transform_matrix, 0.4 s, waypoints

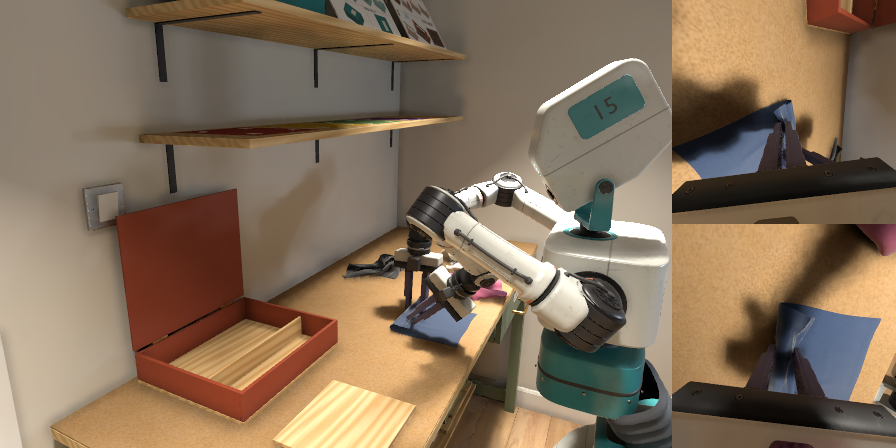R 491 -113 18, 0 5 -100, -100 -1 0, 32. L 458 -16 36, 70 -16 -69, 70 1 71, 6. Base. Camera 30 1109 596, 49 -83 -25, -86 -51 -1
right matrix: 0.010 -1.000 0.001 0.491 -0.999 -0.010 0.052 -0.113 -0.052 -0.001 -0.999 0.018; gripper: 0.032
left matrix: 0.106 0.703 0.703 0.458 0.987 0.013 -0.161 -0.016 -0.122 0.711 -0.692 0.036; gripper: 0.006
base: 0.000 0.000 0.000

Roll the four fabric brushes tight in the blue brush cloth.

right matrix: 0.007 -1.000 -0.001 0.492 -0.998 -0.007 0.055 -0.113 -0.055 0.000 -0.998 0.018; gripper: 0.027
left matrix: 0.105 0.703 0.703 0.457 0.987 0.013 -0.161 -0.015 -0.122 0.711 -0.693 0.035; gripper: 0.007
